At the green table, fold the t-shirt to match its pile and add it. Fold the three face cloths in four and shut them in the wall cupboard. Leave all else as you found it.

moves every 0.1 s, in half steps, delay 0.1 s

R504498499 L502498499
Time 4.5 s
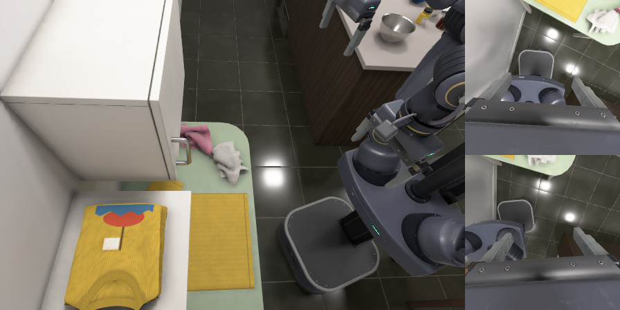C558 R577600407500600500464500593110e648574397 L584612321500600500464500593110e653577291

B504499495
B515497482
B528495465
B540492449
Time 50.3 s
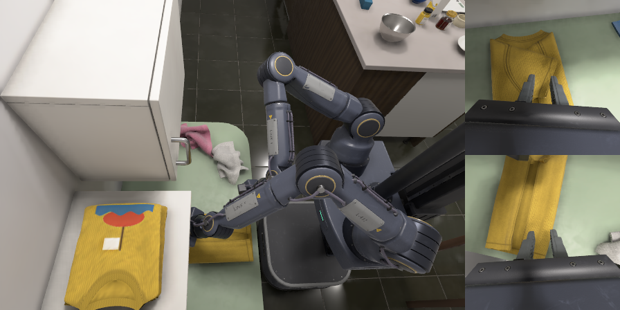C558 R518709328452586484467500594034e546625408 L467717309434573516523499597034e557616315

R470448560500492500500 L535474460499500498500
R478464544500494500500 L526480470
R487478526500496500500 L516488479
R495490511 L507494489
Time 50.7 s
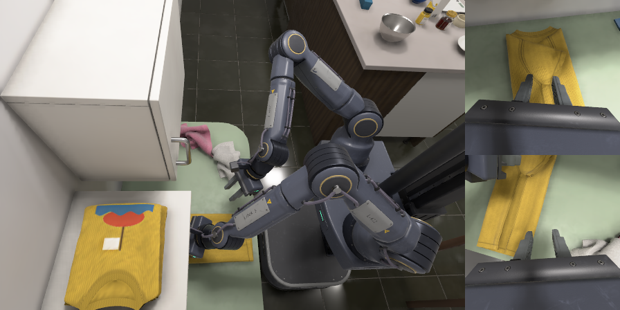C558 R513701338454586481462500593034e553619420 L473712302434574516523500597034e560610313

R499496502500500500503 L503498497501500498503
hold
hold
hold
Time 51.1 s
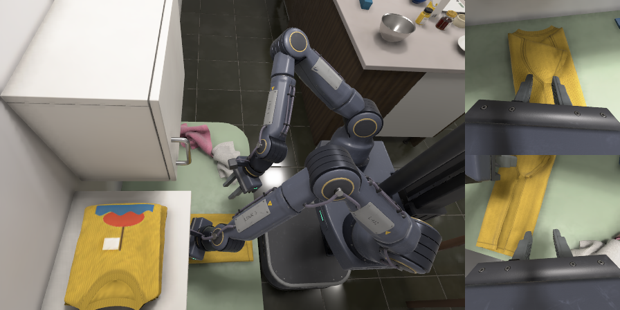C558 R513701339454587481462501593037e554618420 L473712302435574516523499597037e560610312

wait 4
R502500499 L502500499
hold
hold
hold
R502504499e496512501 L504504499
R502516499e496526501 L504516499e498522506
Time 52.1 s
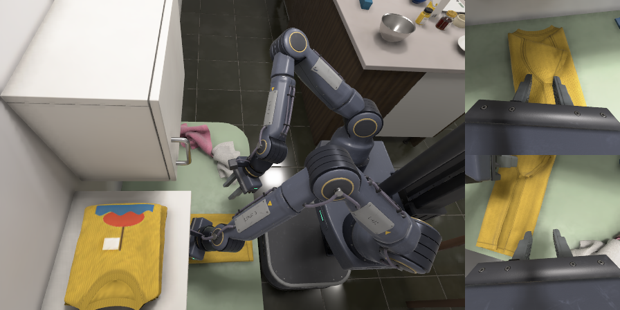C558 R513701338454587481462500593037e553619420 L473713302435574516523499597037e560610312

R500532500e498538499 L502532501e498538506
R500540500e498544499 L502542501e498546501
R502540499e498542499 L502542499e499544498
R502532499e500536500 L502532499e501536496
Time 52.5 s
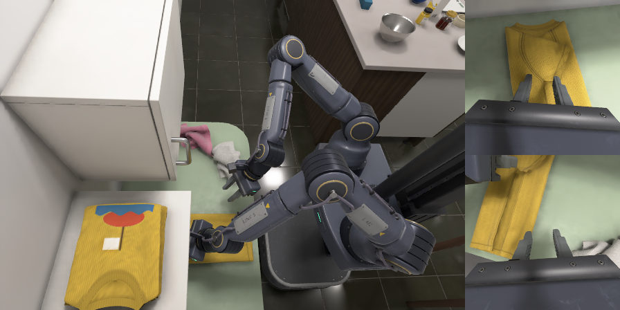C558 R513709338454587481462500593037e553628420 L473721302435574516523499597037e559619313

R502518499e500522500 L502516499e501522498
Le500508500
R502498501
hold
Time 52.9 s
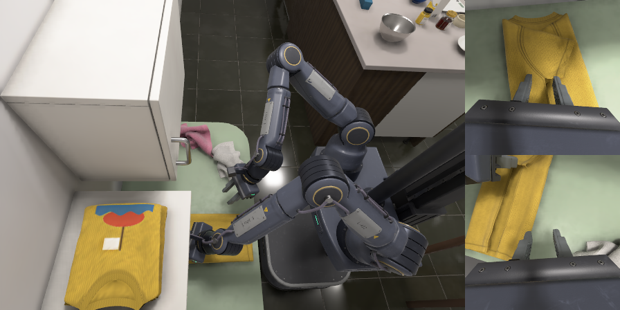C558 R513712338454587481462500593037e553630420 L473724302435574516523499597037e560621312

hold
R484504498499500504500 L492500492499500502500
R460506496497500510500 L479498484500502506500
R435512495495498513500 L467498475502502509500
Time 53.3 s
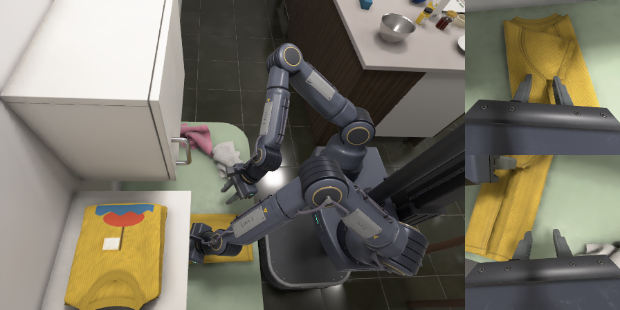C558 R509713338451585480462500593037e552632420 L471724300434573516523500597037e558623312

R419514495494498515503 L459496469502502509503
R413514494494498517500e480544499 L455494468502504509500
R413514494493498519504 L455494468502504509505
R410514495493498519500 L455494466501504511500
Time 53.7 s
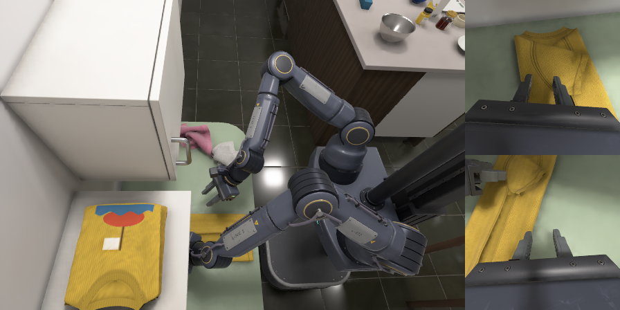C558 R490717337442577475461500592039e548640419 L461723294430569519526500597042e554628305

R411512493493498519503 L455494468501502511500
R416512490494498515500 L457496474502502509500
R419510485495498511500 L460498486
R423508480496498507500 L467500493
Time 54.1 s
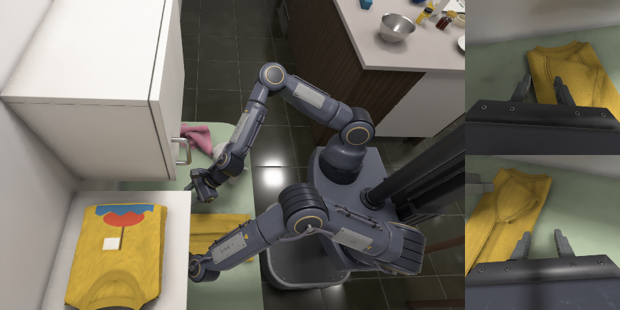C558 R471720335434570471459499591042e544648415 L451723288426564521527500596042e549634300

R426506476497500505500e480540460 L469500498
R426504475497500505500 L469500500
R427506477 L469500500
R427504477499500504500 L469502500
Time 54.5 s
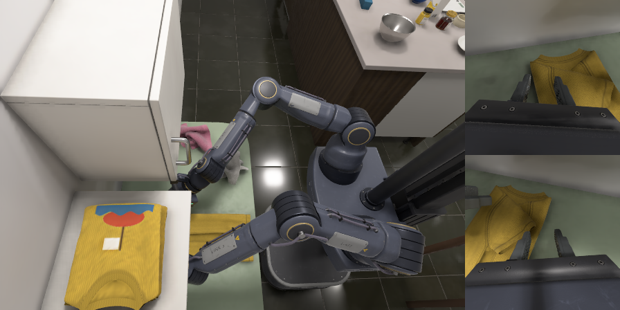C558 R454722330432567470459500591042e540656406 L444723288426564521527500596042e547639298

R428504475498500506500 L469500500
R428504475 L469500500
R430504476499500504500 L471500501
R451504483 L479500503
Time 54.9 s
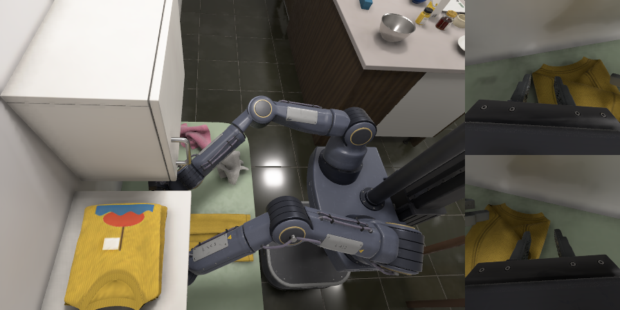C558 R437723325431565469459499591042e538666391 L436724288426564521527500596042e545647298

R473502491 L489500501
R490498497498502501500
L502498501
R502498501499500502500
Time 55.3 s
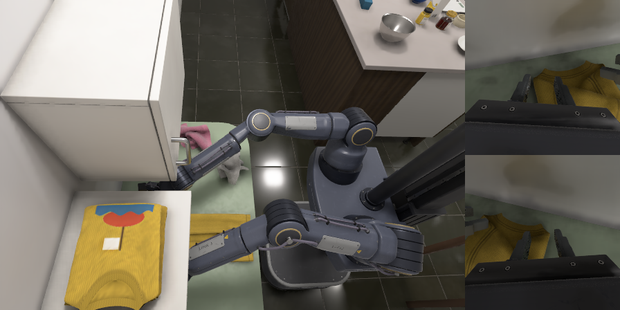C558 R433724324430565469460500591042e538669386 L435724288426564521527500596042e544649297

hold
R504498499
hold
hold
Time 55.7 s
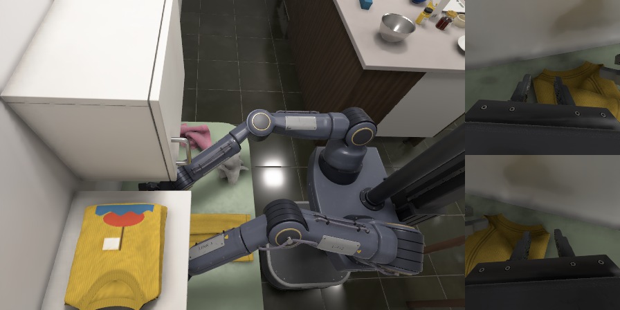C558 R433724324430564469459500591042e538669386 L435724288426564521527500596042e544649297

hold
hold
hold
R503496503
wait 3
R506502500498500499500 L504502501502502501500
R509506498495498497500 L506506502506502500500
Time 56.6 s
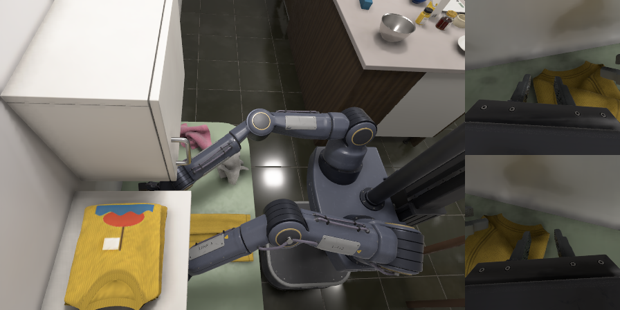C558 R433724324430564469459500591042e538669387 L435724288426564521527500596042e544649297

R513512499493498496500 L510512501509504498500
R513516499491498496500 L510514501509506496500
R511514499 L508514500507504498500
R506510500 L504510501
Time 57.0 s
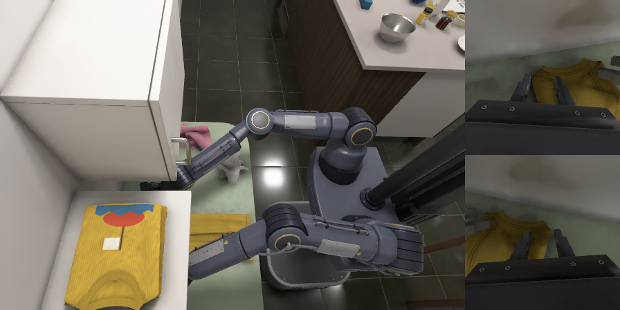C558 R435727323432564464458506591042e538671389 L436727288428564527530494595042e543651294

R504508501 L504508501
R502508501 L502508499
R502504501 L502506499
R504502501
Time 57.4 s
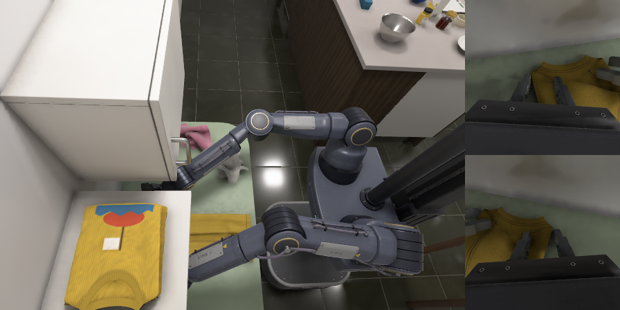C558 R435729323432564464458506591042e538673388 L436729288428564528531493595042e543652293

R504500501498500499500
hold
hold
hold
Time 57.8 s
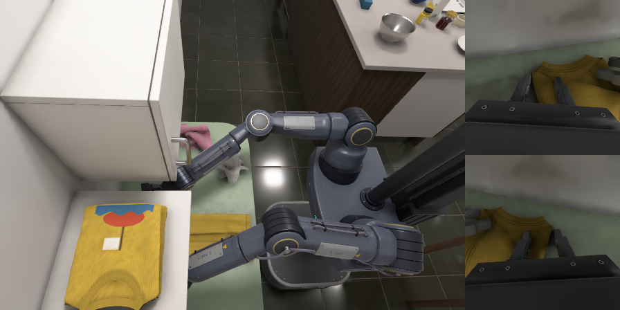C558 R435730323432564464458507590042e538673389 L436730288428564528531493595042e543652293

R504498501500500500494 L504500501500500500494
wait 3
L502500499
hold
R504498499502500501495 L502500501498500499494
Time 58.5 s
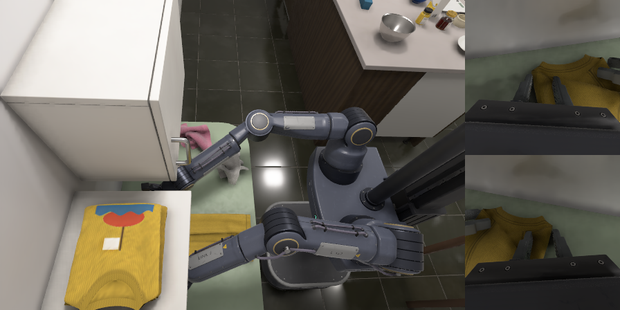C558 R435730323433564464458507590036e538673389 L436730289428564528531493595036e543652293

R505498497e501510496 L503500503
R505498495499500502494 L505500505500500500494
R505498495 L505500505
R505496495500500500493 L505500505498500499494
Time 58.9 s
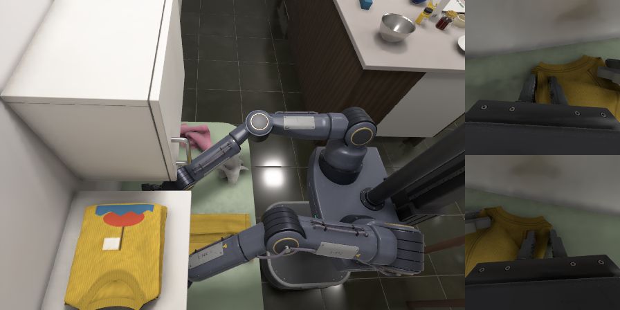C558 R436730323432564464458507590025e538674389 L436729289428564528531493595025e543652294

R506498493 L504500507
R505498495500500500495 L505500505500500500495
R506498493 L504500507
R505496495500500500493 L504498507500500500493
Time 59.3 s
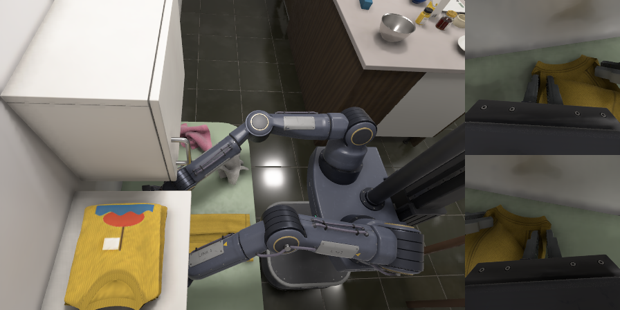C558 R436729321432564464458507590013e538673388 L437729290428564528531493595014e543651295

R506496493500500500493 L506498508498500499493
R505498495 L504500507
R508498494 L504498509
R508498494 L504498507
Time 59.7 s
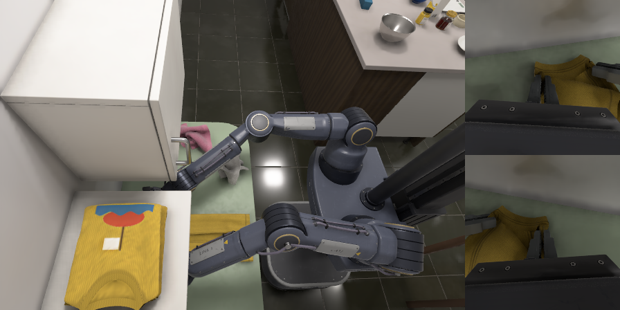C558 R437729320432564464458507591004e538673387 L437729292428564527531494595005e544650296

R505496495 L505498505
hold
L503498503
hold
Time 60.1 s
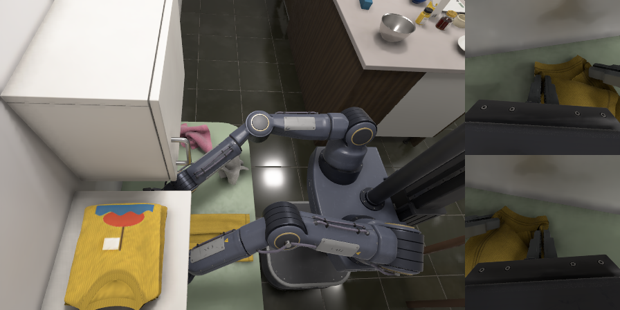C558 R437729319432564464458507590004e538672387 L438729293428564527531494595005e544650296

hold
hold
R508486500498500508500 L508486500502500507500e504490501
R514472502495500513500 L516472500505498514500
R524456504491502518500 L524458502507498520500
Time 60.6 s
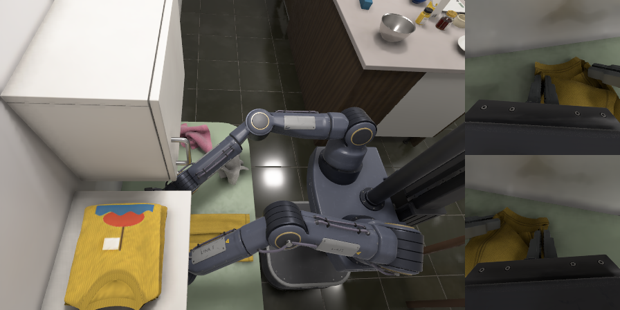C558 R438726319429560463458506590004e537669390 L439727293425560528530493595005e545646296

R530450504488502522500 L531450502508500525500
R537450501489500520500 L537448501507500522500
R541450502491502520500 L539448500505498522500
R545448503492502516500 L545450501504498518500e519458513
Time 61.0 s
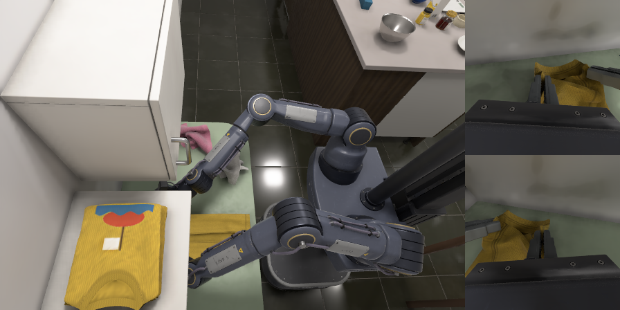C558 R446716320421546460458506590004e539666402 L446716293416545530531493595005e549634295

R547454502493500513500 L548456500503500511500e519460513
R551458503496500509500 L551460503504500509500
R553464502498500506500 L553464502502500507500
R555472502 L557472503
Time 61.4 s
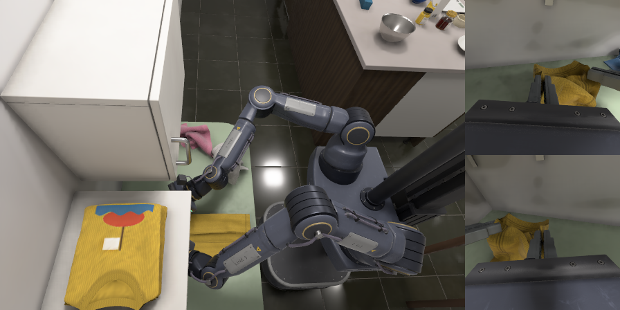C558 R457707320418539459458507590004e541666412 L457707293413538531530493595005e554624297

R559478503500500500500 L559478503
R563482504501500498500 L561480504499500498500e527464507
R562480502501500498500 L561482504499500496500e529464508
R562484502501500496500 L563486504499500496500e528466503
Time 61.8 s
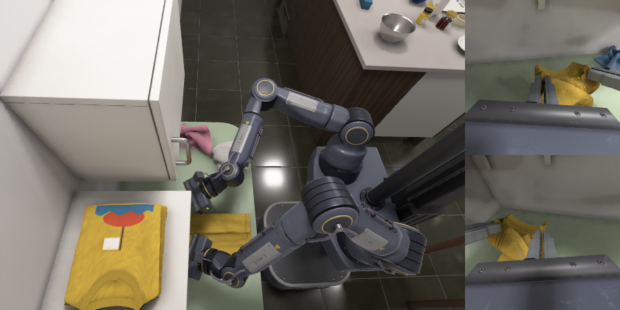C558 R470702321418539459458507590004e543663417 L470703294413539530530494595005e560615298

R562490502503500497500 L562490502499500496500e526470503
R562498502503500495500 L562496502499502496500e524474502
R564504502504500493500 L563504504498502493500e520480501
R565508503502500492500 L565510503498500493500e520480503
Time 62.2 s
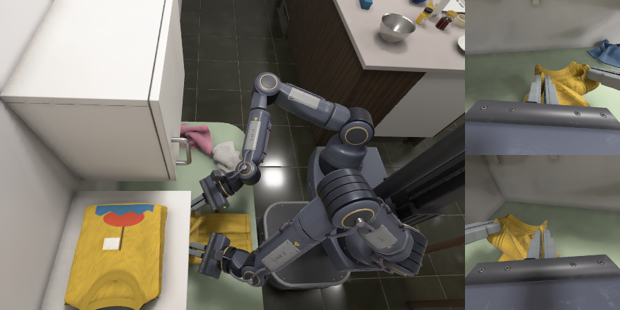C558 R483702321420544460458506591004e544659420 L484702294415543530531494595005e566609299

R564510502502498494500 L565510503498500493500e518484503
R562512502504498493500 L564512502498502493500e514486502
R564514502504500493500 L563514504498502491500e512488503
R562520502503500495500 L559520503498500493500
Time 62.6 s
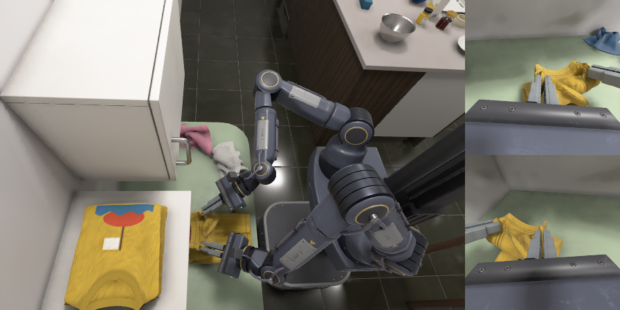C558 R497705322422548460458507590004e545658421 L498705295418548530531493595005e570606299

R560528501503500495500 L557526503498500493500
R557530503504500493500 L557530503498500493500
R560532501504500493500 L560532501498502493500
R555532502504500493500e496526493 L555534502498502493500e485516511
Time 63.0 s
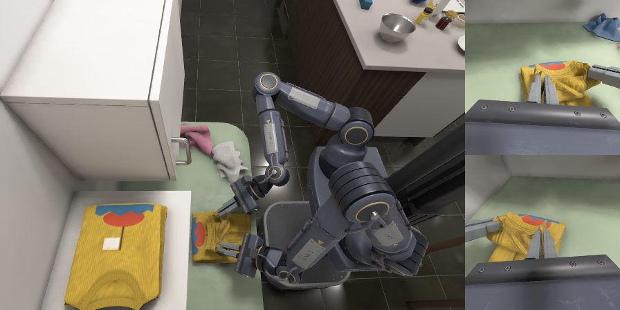C558 R509711322425553461458506590004e544661420 L510711295420553529531494595005e569606300

R553536502502498492500e496530493 L555538502498500491500e481522516
R549540502502500492500 L551538503498500491500
R549542502504500493500 L549542500498500491500
R537532499504500493500 L537534499498500493500
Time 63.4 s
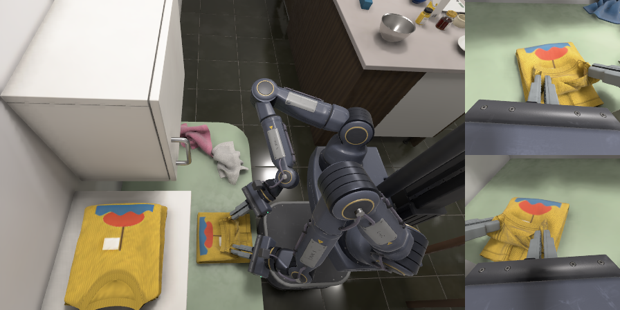C558 R520720323428558462458507590004e543667418 L521720295424558528530493595005e564612303

R525520500 L522518502
R512508501 L512508501
R504502501
R502500501
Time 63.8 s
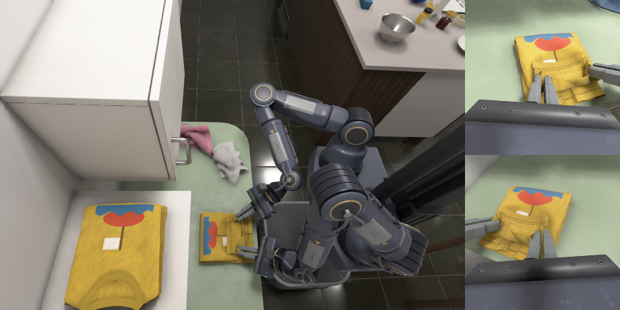C558 R523723323429560463458507591004e542669417 L524723296425559528530493595005e562614303

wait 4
R501500498
hold
hold
hold
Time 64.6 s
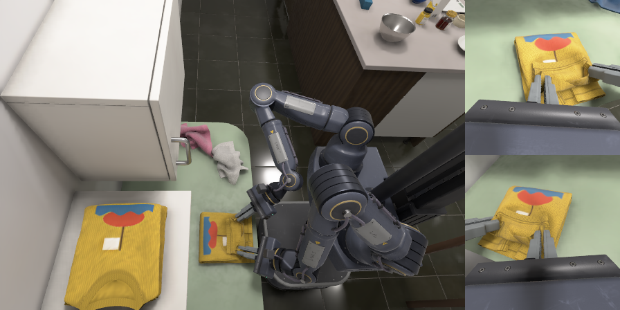C558 R523723323429560463458507591004e542669417 L524723296425559528530493595005e562614303

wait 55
R496490501 L496490499
R487480501 L488480499
R480468499499500502500 L480470499501500502500
R474460497499500504500 L475462500501500504500e528470497
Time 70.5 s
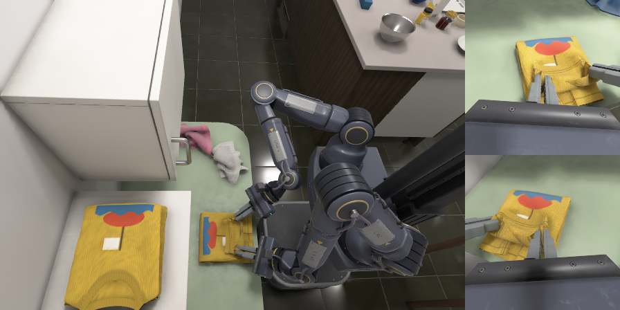C558 R521719323429559463458507591004e543666418 L521720295424559528530493595005e566610302

R469458498498500506500 L469456498501500504500e532468496
R469460500 L469460500
R463464499499500504500 L463464499501500504500
R459470498497500503500 L459470498
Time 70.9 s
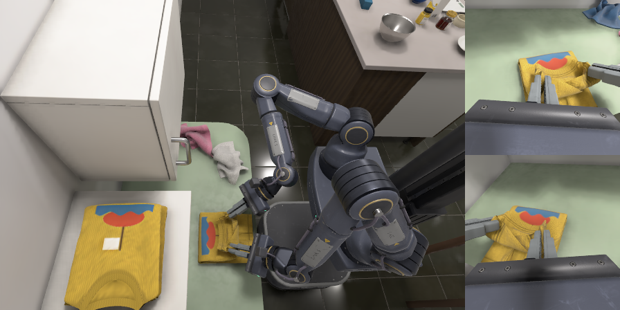C558 R513711322427557462458506590004e544660419 L514711295423556529531493595005e572604300

R457474499497500503500 L457474497501500502500
R459474498499500504500 L459474500501500504500
R463484499 L465484499e498502501
R469498498499500502500 L471498499e488512507
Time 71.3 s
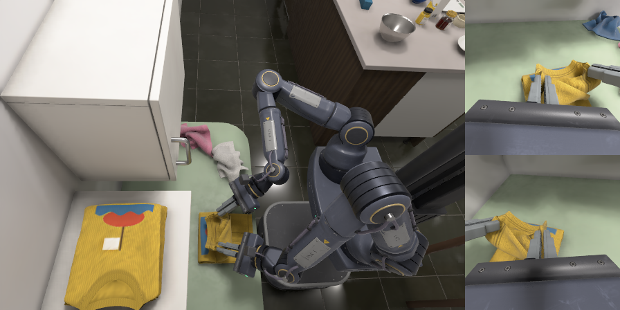C558 R504706322426555461458506590004e544657420 L505707295421555529531494595005e573602299

R481522501 L480520499
R494538500 L492540500
R512542501 L511544499
R529540501 L527538499
